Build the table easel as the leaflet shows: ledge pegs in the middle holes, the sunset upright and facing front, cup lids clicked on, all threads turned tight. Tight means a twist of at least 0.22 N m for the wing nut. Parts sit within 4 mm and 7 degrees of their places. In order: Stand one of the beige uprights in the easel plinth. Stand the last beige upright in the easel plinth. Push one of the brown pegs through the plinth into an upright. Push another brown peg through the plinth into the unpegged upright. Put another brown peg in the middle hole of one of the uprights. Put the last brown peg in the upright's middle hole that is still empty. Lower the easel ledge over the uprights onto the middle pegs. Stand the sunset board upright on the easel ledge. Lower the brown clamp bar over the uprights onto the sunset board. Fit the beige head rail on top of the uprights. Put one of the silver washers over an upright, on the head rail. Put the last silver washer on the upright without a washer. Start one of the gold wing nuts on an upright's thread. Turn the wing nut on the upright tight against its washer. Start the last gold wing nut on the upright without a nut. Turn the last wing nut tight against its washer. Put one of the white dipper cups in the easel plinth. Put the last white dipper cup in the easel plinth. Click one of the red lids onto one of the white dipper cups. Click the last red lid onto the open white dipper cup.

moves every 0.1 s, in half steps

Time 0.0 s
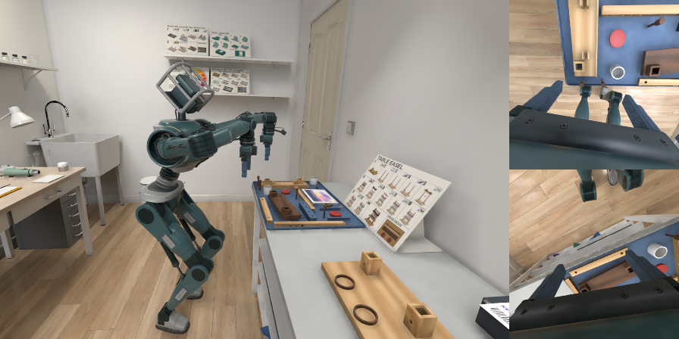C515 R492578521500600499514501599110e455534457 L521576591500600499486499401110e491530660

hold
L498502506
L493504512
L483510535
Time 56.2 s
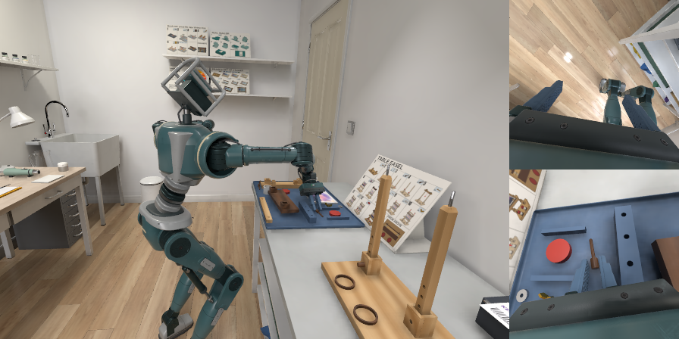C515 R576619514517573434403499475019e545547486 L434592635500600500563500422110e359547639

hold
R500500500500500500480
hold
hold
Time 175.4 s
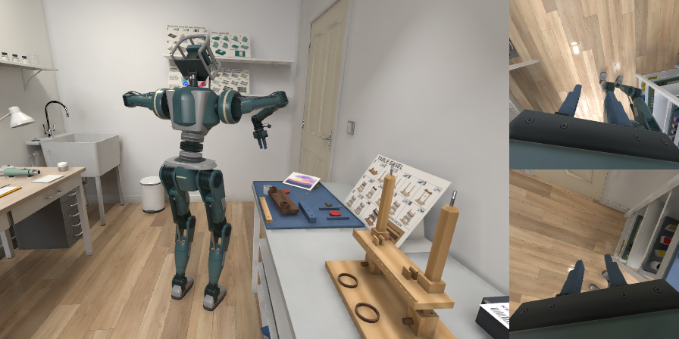C515 R524584695528596502556485418038e540498634 L368551713500600499593499464046e301505679

R557518438487536500500
R554518438487536500500
R554518438489536501500
R554518438488536503500e520526455
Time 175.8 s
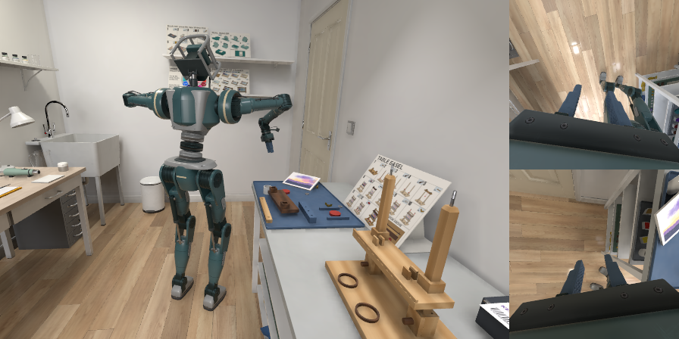C515 R535588683527596488535479409038e545501626 L368551713500600499593499464046e301505679

R554518438488534503500
R554518438488534503500
R552516437489536504500
R552518437488536506500
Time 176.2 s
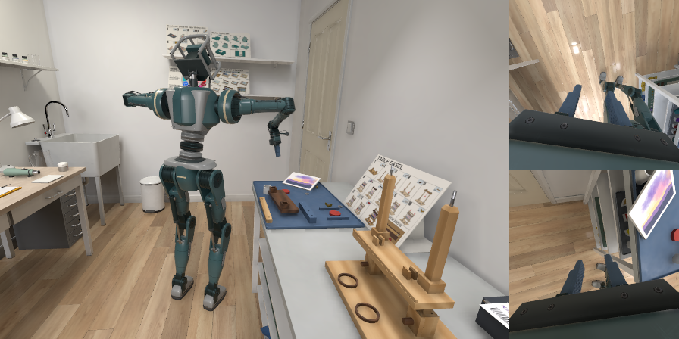C515 R548592667517594472507470405038e548505617 L368551713500600499593499464046e301505679

R554518438488534506500
R553516440489534507500
R550516440489536507500
R551516438489536507500
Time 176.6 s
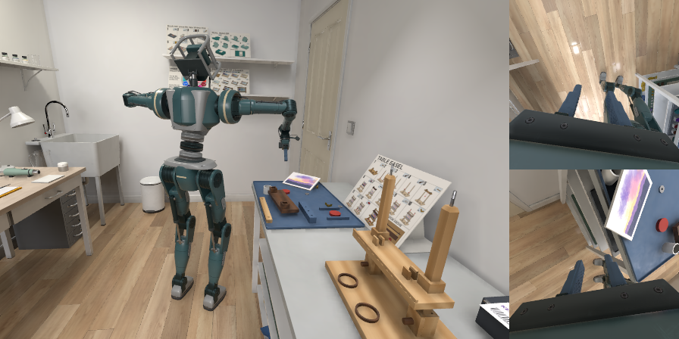C515 R558595656505592462486463408038e550508610 L368551713500600499593499464046e301505679

R553518440491534508500
R551518441493534509500
R551518441493536509500
R551516441493536509500
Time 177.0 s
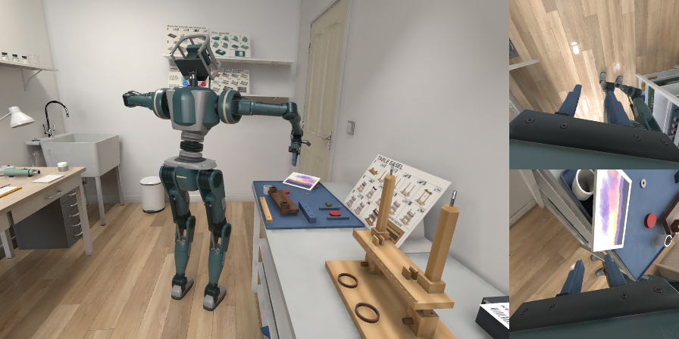C515 R571599641486589457463454419038e550512607 L368551713500600499593499464046e301505679

R550516443493534509500
R547516448493530509500
R542514457495526509500
R528508471498518506500
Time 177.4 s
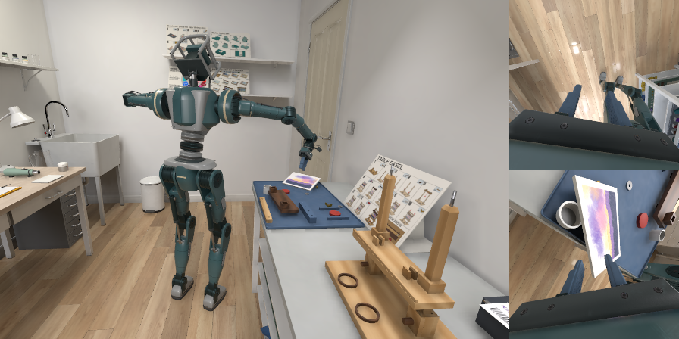C515 R581603629469585458449447432038e549518609 L368551713500600499593499464046e301505679

R515504484499510502500
R506502492500504500500
hold
hold
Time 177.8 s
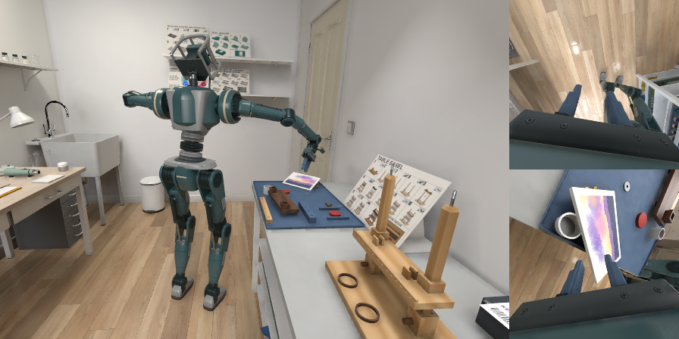C515 R583603627466585459446447435038e549520610 L368551713500600499593499464046e301505679

hold
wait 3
R500502500
R500506497498502499500
R496512492
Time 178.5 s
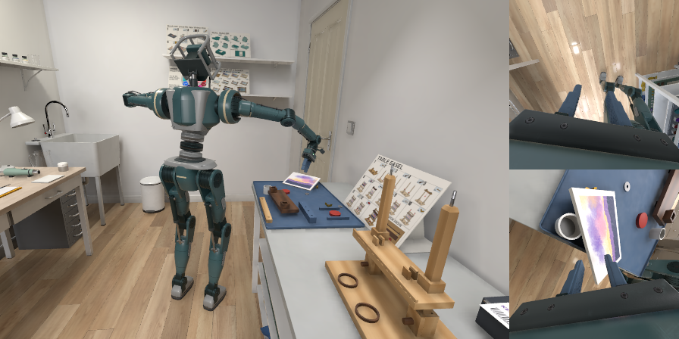C515 R583604627466585459446447435038e549521610 L368551713500600499593499464046e301505679

R494514488
R494516488
R495516491
R495514491498502499500
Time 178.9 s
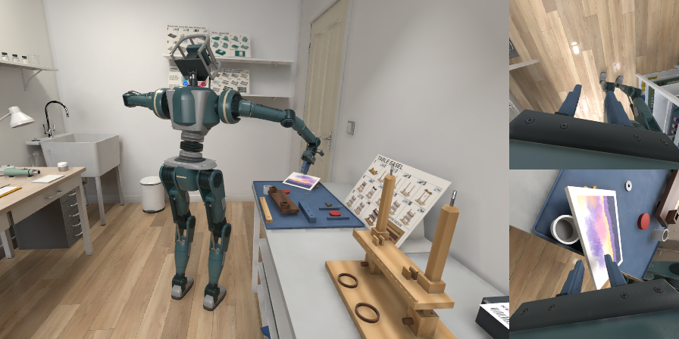C515 R581607624466584459446447435038e549521609 L368551713500600499593499464046e301505679

R493514492
R495514493
R495514493
R495514493
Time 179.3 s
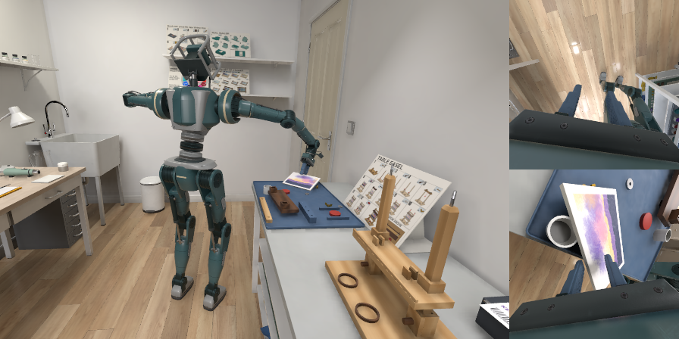C515 R580610623466584458445446436038e549522608 L368551713500600499593499464046e301505679

R495514493
R495512493
R495510496
R497506498
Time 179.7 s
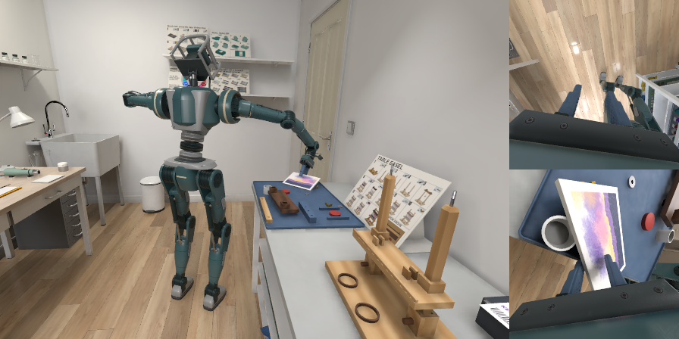C515 R579613621466584458445446436038e549523607 L368551713500600499593499464046e301505679

hold
hold
R500500500500500500462
hold
hold
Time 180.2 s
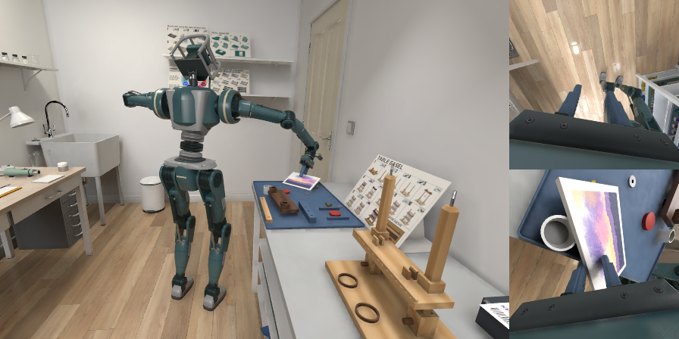C515 R579613621466584458445446436027e549523607 L368551713500600499593499464046e301505679

hold
hold
hold
R502510501
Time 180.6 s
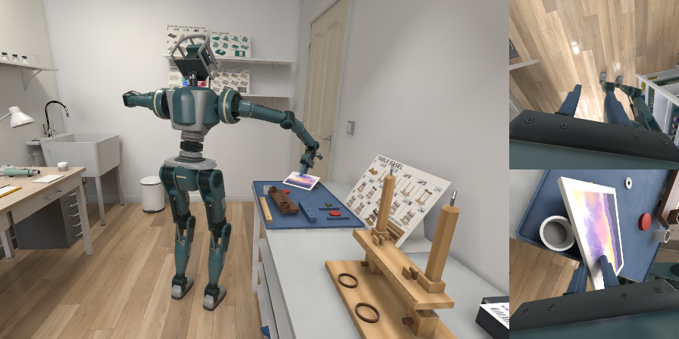C515 R579612621465583457446444437024e549524608 L368551713500600499593499464046e301505679

hold
hold
R500506500505500497500
R500500497e505480484
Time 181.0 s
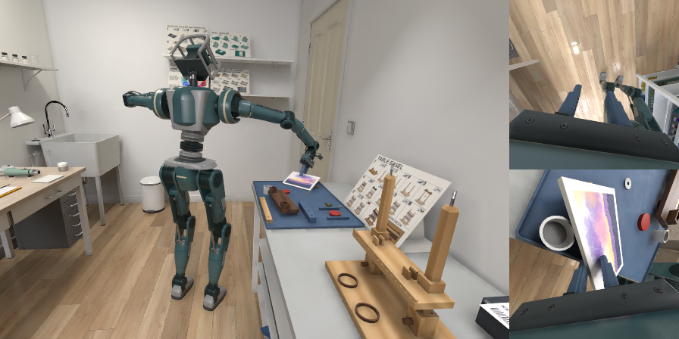C515 R579611621465583456446444437023e549524608 L368551713500600499593499464046e301505679

R495488493507500495500
R491476488509498495500
R486470482
R483468476
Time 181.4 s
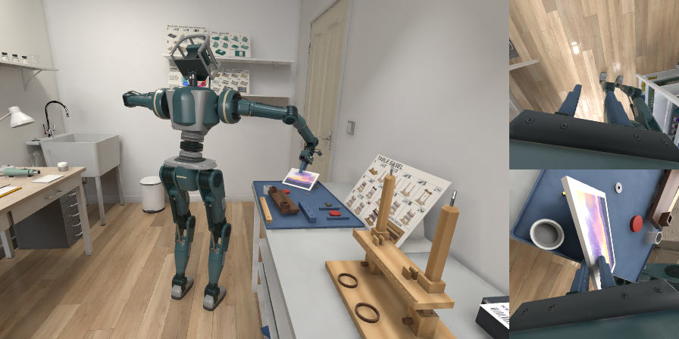C515 R577606619466584458446446435017e550516600 L368551713500600499593499464046e301505679

R478468473
R478470470
R481468475
R488462483505500497500
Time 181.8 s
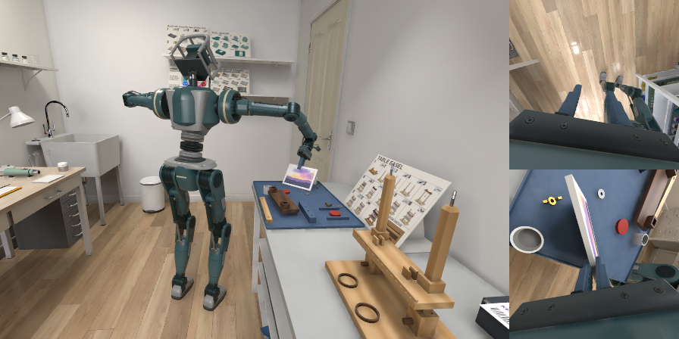C515 R572597613466585459446447435007e550511587 L368551713500600499593499464046e301505679

R494448498507500495500
R497432508507502495500
R497416520508502493500
R498406529509500492500
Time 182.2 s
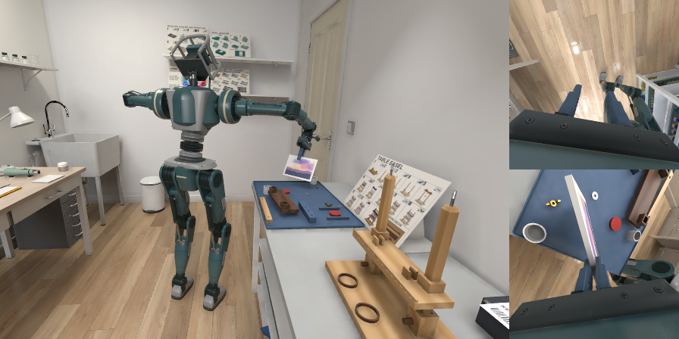C515 R571581616471589464443454432007e548509577 L368551713500600499593500464046e301505679

R498402532510500490500
R500402533512502491500
R498408532512502491500
R497420526509500492500
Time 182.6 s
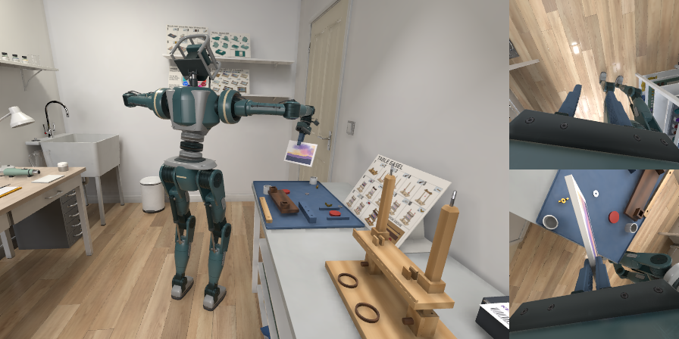C515 R571561623477593473439464429007e547508572 L368551713500600499593500464046e301505679

R499446517505500494500
R500472510
R499490504
R500496503502500501500
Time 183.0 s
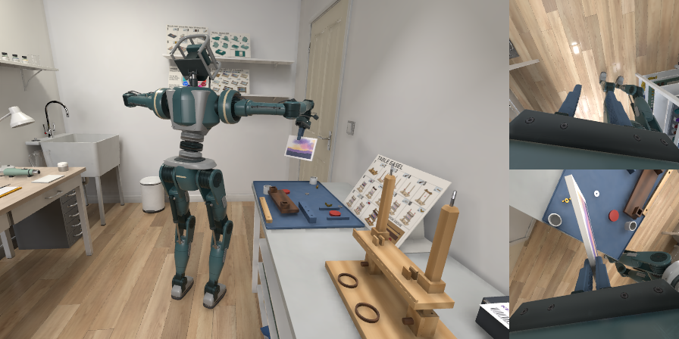C515 R571555625479594474438466429007e547508573 L368551713500600499593500464046e301505679

hold
R500500500
hold
hold
B496498496
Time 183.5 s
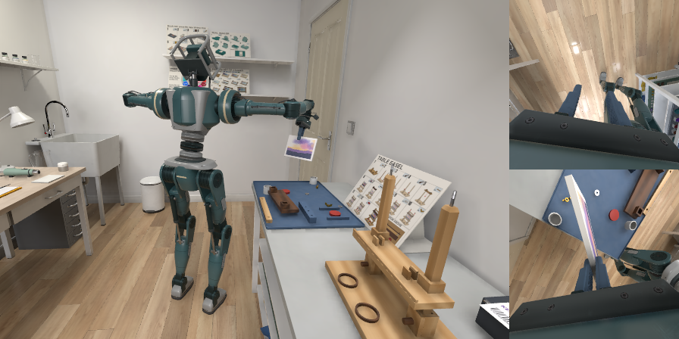C515 R571555625479594475438467429007e547508572 L368551713500600499593499464046e301505679

B486492485
B472484471
B460478459
B455475454
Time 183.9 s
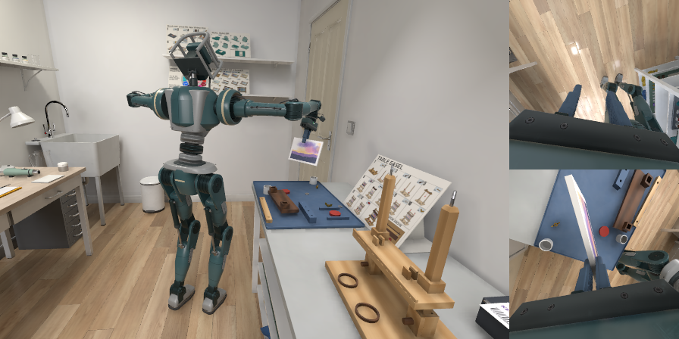C515 R574555595476594477432467435007e546508550 L381551702500600499589499455046e309505676

B456476455
B463479462
R499498504498500499500 B475486474
R499498504 B489494488
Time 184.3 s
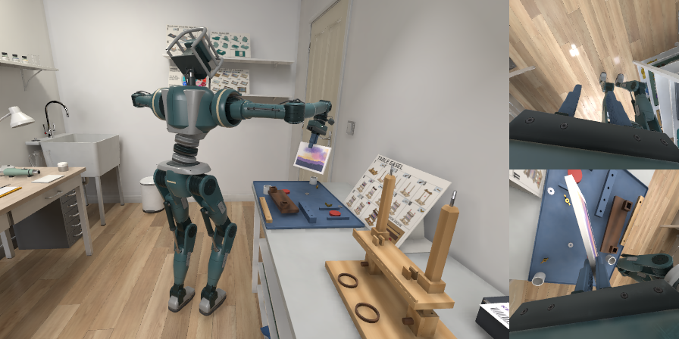C515 R574555562474594480425467442007e541508517 L392551688500600500584500446046e320505669

B494496492
B489490485
B479481474
B470474466
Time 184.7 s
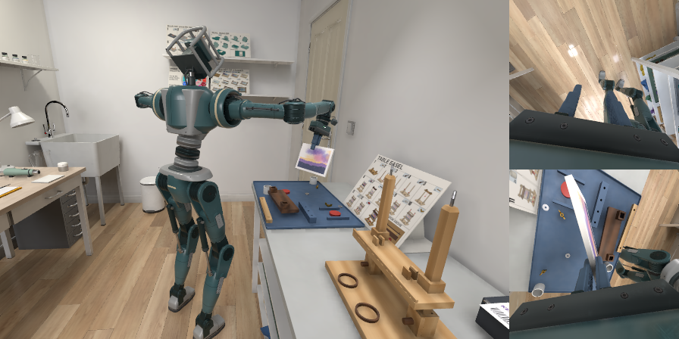C515 R574555546473594480422467447007e539508505 L400552682500600499581499441046e325505667

B465471461
B465471461
B468474465
B475479472
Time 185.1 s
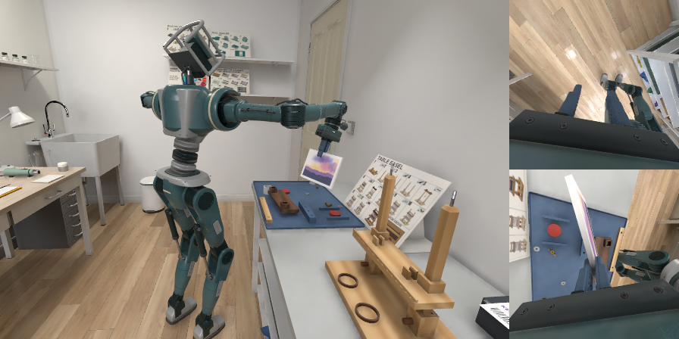C515 R572555509471594484417467455007e532508472 L414551664500600499574500433046e338505658

B484487481
B493494491
B496496494
B493490489
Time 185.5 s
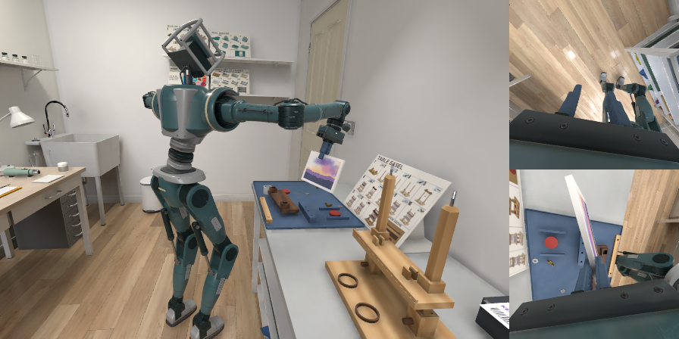C515 R570555500471594484415467458007e529508462 L418552660500600499572499430046e342505655

B487482480
B481475472
B476470467
B475468465
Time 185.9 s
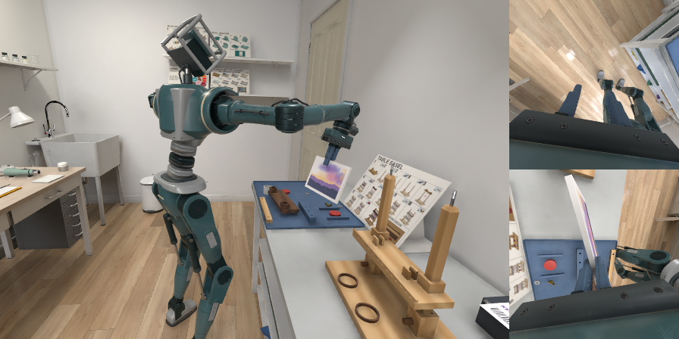C515 R568555473469594487412467466007e524508441 L430551645500600499565499424046e353505648

B476469466
B478473469
B482477475
B487484482
